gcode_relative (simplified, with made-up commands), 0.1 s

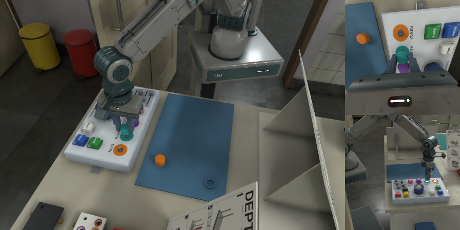R 462 -451 74, 0 0 -100, -38 -92 0, 29. Camera 959 -401 645, -67 12 -73, 17 99 1

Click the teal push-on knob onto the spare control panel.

G91 G1 X0.1 Y0.0 Z-3.8 A0.0 B0.0 C0.0 S0.7
